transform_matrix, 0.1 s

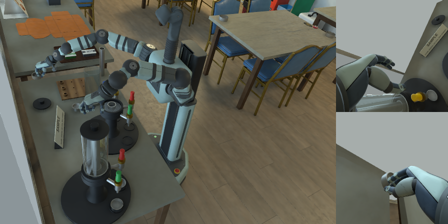R 686 -469 830, 15 -6 -99, 89 -42 16, 0, tips 13 33 104, 20 45 105, 3 43 105, -8 34 49. L 570 274 1139, -1 0 -100, -93 37 1, 55, tips 13 -5 104, 20 -73 105, 6 -73 106, -8 -34 55. Base. Camera 808 1108 1939, -45 -60 -66, -87 47 16
right matrix: 0.423 0.893 0.154 0.686 0.906 -0.420 -0.057 -0.469 0.013 0.163 -0.986 0.830; gripper: 0.000; thumb: 0.013 0.033 0.104; index: 0.020 0.045 0.105; middle: 0.003 0.043 0.105; ring: -0.008 0.034 0.049
left matrix: -0.368 -0.930 -0.010 0.570 -0.930 0.368 -0.004 0.274 0.007 0.008 -1.000 1.139; gripper: 0.055; thumb: 0.013 -0.005 0.104; index: 0.020 -0.073 0.105; middle: 0.006 -0.073 0.106; ring: -0.008 -0.034 0.055
base: 0.000 0.000 0.000

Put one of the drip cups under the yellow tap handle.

right matrix: 0.384 0.910 0.156 0.677 0.923 -0.381 -0.049 -0.464 0.014 0.163 -0.987 0.860; thumb: 0.015 0.053 0.095; index: 0.018 0.036 0.101; middle: 0.004 0.035 0.100
left gripper: 0.056
